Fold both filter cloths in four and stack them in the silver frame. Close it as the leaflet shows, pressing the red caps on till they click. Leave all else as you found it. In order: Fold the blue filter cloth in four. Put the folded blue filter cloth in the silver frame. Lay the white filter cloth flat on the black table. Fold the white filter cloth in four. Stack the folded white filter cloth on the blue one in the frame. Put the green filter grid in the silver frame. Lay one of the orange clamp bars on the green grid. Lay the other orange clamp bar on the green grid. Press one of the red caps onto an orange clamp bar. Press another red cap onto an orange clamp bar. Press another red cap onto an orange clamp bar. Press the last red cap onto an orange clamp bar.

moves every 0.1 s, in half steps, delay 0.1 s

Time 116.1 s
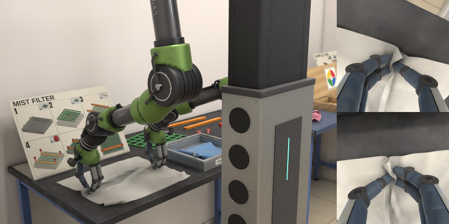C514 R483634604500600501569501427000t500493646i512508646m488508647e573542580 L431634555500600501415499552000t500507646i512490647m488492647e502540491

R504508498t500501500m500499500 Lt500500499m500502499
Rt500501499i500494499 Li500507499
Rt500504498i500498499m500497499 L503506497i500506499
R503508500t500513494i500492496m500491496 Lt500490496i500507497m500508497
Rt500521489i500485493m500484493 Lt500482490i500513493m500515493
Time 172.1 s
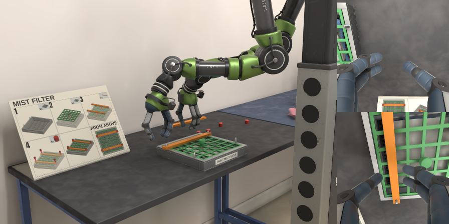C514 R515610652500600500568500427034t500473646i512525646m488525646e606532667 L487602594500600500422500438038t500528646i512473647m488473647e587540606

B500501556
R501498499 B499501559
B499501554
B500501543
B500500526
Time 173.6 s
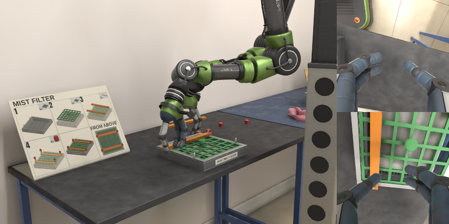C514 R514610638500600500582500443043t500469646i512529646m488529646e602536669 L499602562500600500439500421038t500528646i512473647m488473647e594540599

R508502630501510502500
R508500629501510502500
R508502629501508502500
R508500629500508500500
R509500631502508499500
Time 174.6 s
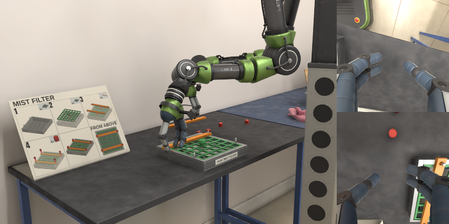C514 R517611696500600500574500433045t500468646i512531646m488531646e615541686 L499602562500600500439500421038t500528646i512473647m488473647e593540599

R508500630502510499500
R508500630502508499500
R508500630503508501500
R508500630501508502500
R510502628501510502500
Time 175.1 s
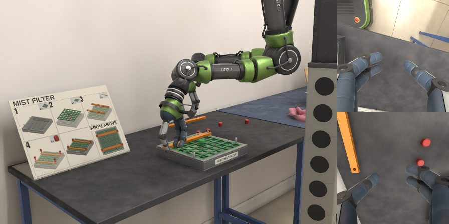C514 R518611725500600500569500428045t500468646i512531646m488531646e613540691 L499602562500600500439500421038t500528646i512473647m488473647e593540599

R509510622501508502500
R508524613502508499500
R506554596502506499500
R505574575
R506562543501502502500
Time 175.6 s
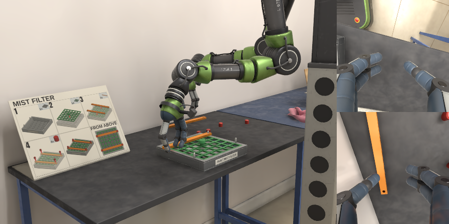C514 R520616752500600499565499424045t500468646i512531646m488531646e605537700 L500602562500600500439500421038t500528646i512473647m488473647e594540599

R505530518
hold
hold
hold
R494522506502500499500
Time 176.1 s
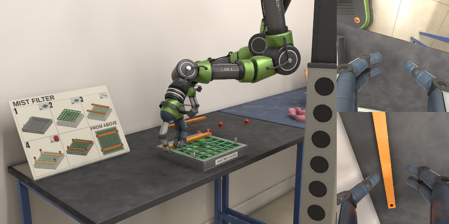C514 R520624758500600500564500423045t500468646i512531646m488531646e601535704 L500602562500600500439500421038t500528646i512473647m488473647e594540599

R486546511
R486558511502502499500
R492552505
R500534500
hold
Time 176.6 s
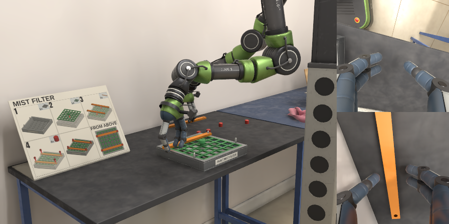C514 R518633760501600501563500423045t500468646i512531646m488531646e592530709 L499602563500600500439500421038t500528646i512473647m488473647e594540599

hold
Rt500505500i500495500m500496500
hold
Rm500496501
Rt500505499i500496500m500496500
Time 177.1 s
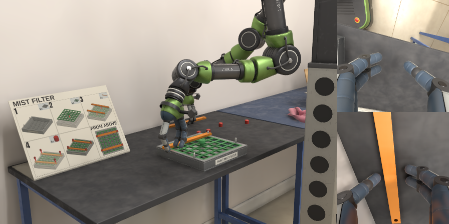C514 R518634759500600501563501423040t500471646i512528646m488529646e591529710 L500602562500600500439500421038t500528646i512473647m488473647e594540599

Rt500505500i500496500m500496500
Rt500505500i500496500m500495500
Rt500504500i500496500
Rt500505500i500496500m500496500
Rt500505500i500496500m500496500
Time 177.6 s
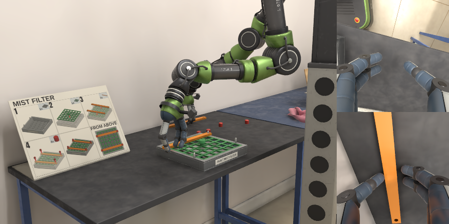C514 R518634759500600501563501423029t500477645i512522646m488524646e591529710 L500602562500600500439500421038t500528646i512473647m488473647e594540599

Rt500505500i500496500m500496500
Rt500505500i500496500m500496500
Rt500505500i500496500m500496500
Rt500500499i500501500m500496500
Rt500499500m500496500
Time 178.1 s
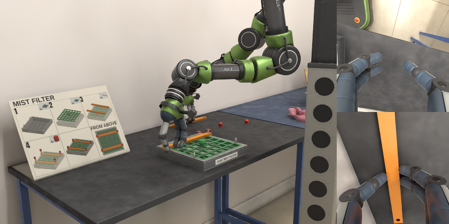C514 R518634760500600501563501423019t500482646i512518647m488519646e591529710 L499602562500600500439500421038t500528646i512473647m488473647e594540599

Rt500510496i500493497m500495498
Rt500519492i500486495m500489496
Rt500526488i500481493m500483493
Ri500481493
Rt500522490
Rm500482493
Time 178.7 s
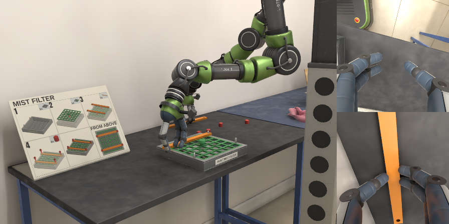C514 R518635759500600501563500423016t500484644i512517646m488517646e591529710 L499602562500600500439500421038t500528646i512473647m488473647e594540599

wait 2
R503468498
R503434493
R505400478
R509390459498498501500
R515406434
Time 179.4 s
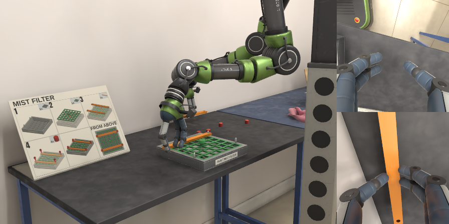C514 R519623758500600501563501422016t500484644i512517646m488517646e598534705 L499602563500600500439500421038t500528646i512473647m488473647e594540599

R517430414
R520462393
R520482378499498498500
R523496372
R524498369
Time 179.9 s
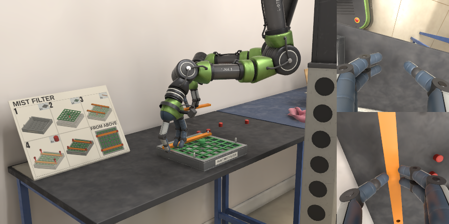C514 R522611736500600501564500423016t500484644i512517646m488517646e612540694 L499602562500600500439500421038t500528646i512473647m488473647e594540599

R526500368498498501500
R526500368
R524500369
R525500371500498500500i500480492
R524500369
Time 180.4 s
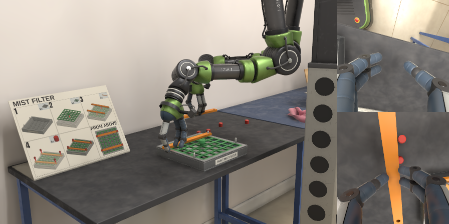C514 R527611706500600501565501424016t500484644i512517646m488517646e623542687 L500602562500600500439500421038t500528646i512473647m488473647e593540599

R524500369
R524500369497498499500
R524500369
R524498369497498499500
R524498369
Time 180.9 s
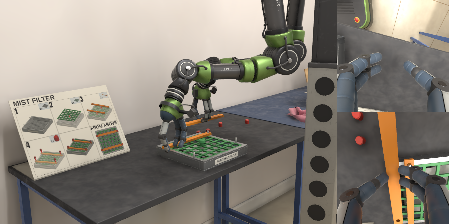C514 R532612677499600501566501425016t500484644i512517646m488517646e627542685 L499602562500600500439500421038t500528646i512473647m488473647e593540599

R524498369499498498500
R524500369
R524500369499496498500
R524500369
R523504375
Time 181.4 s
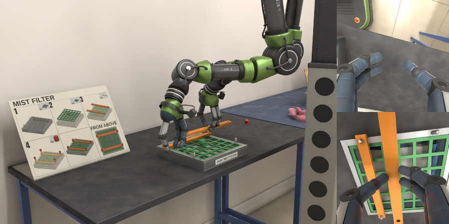C514 R536612651500600501567501426016t500484644i512517646m488517646e622541680 L499602562500600500439500421038t500528646i512473647m488473647e593540599

R522510385
R520526405
R515538427t500521491
R510532456
hold
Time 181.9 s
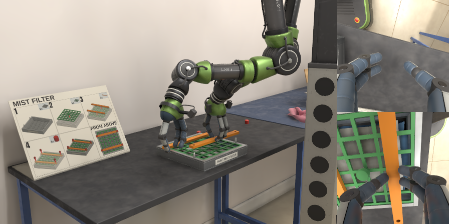C514 R541617626500600501568501426016t500484644i512517646m488517646e614539670 L499602562500600500439500421038t500528646i512473647m488473647e593540599

R502502496
R501498502500500500500
hold
hold
R501504502
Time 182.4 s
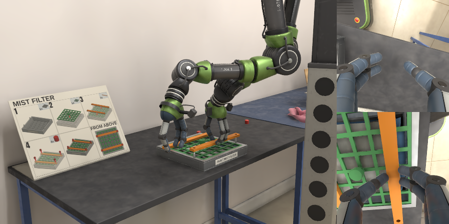C514 R541618624500600501568500426016t500484644i512517646m488517646e613538668 L499602562500600500439500421038t500528646i512473647m488473647e594540599

R501508502
R502510503
R503510501
R503512501
R503512501
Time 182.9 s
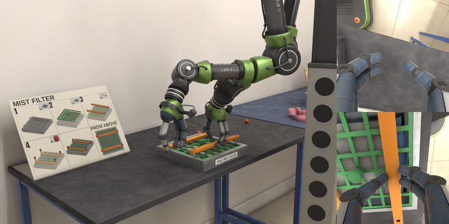C514 R541620624500600501568500426016t500484644i512517646m488517646e612538668 L499602562500600500439500421038t500528646i512473647m488473647e593540599

R503512501
R501512502499500498500
R501512502
R501512502
R503512501t500520491i500479491m500482492
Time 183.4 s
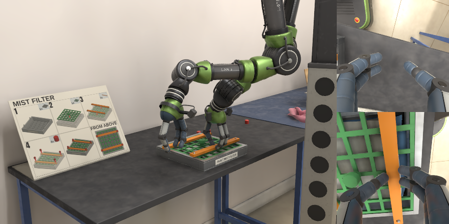C514 R541623624501600501568500426016t500484644i512517646m488517646e611538667 L499602562500600500439500421038t500528646i512473647m488473647e593540599

R503512501
R503510501
hold
hold
hold
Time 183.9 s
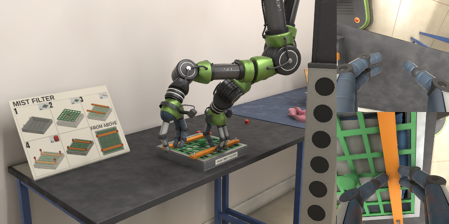C514 R541625624501600501568500426016t500484645i512517646m488517646e610537666 L500602562500600500439500421038t500528646i512473647m488473647e593540599

R501498502
hold
hold
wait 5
Rt500518493i500481492m500484494
Rt500508497i500491497m500493497
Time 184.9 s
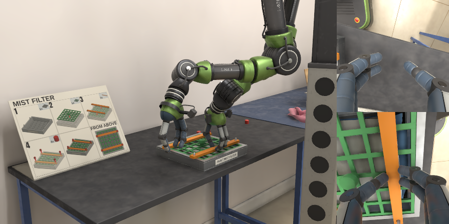C514 R541625624501600501568500426016t500484645i512517646m488517646e610538666 L499602562500600500439500421038t500528646i512473647m488473647e593540599

Rt500499500i500501500m500501500
Rt500498500i500502500m500502500
Rt500497500i500503500m500503500
R503500501t500497500i500503500m500503500
Rt500494500i500505500m500506500
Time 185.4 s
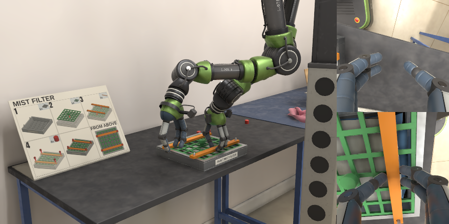C514 R540625624501600501568500426022t500481645i512520646m488520646e610538666 L499602562500600500439500421038t500528646i512473647m488473647e593540599

Rt500494500m500504500
Rt500494500
Rt500495501m500501501
Rt500498501m500500501
R503480505t500502500i500498500m500499500
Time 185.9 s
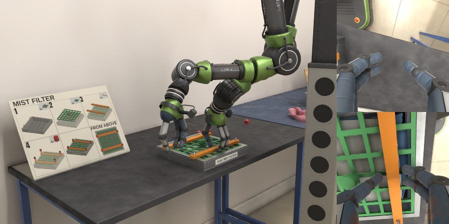C514 R541625624501600501568500426033t500474645i512524646m488525646e610538666 L499602562500600500439500421038t500528646i512473647m488473647e593540599

R502456511t500507498i500495499m500496499
R501436532499500503500t500501500i500500501m500499500
R503432557i500501500
R505448587
R503470607i500501500m500501500
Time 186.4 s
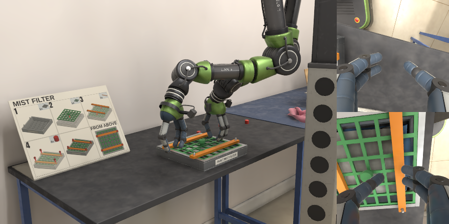C514 R541614631500600500568500426030t500476645i512523646m488523647e615540672 L499602562500600500439500421038t500528646i512473647m488473647e593540599

R504490618
R503498621
R503500621
R503498621
R503498621
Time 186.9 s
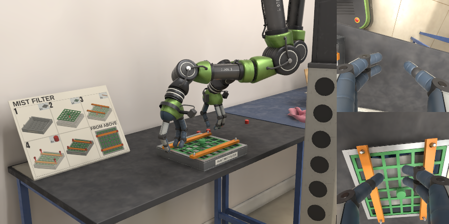C514 R541612654501600500568500426031t500475645i512524646m488524646e627542683 L499602562500600500439500421038t500528646i512473647m488473647e593540599

R503498621501500502500
R503500621
R503500621
R503500621
R500500620
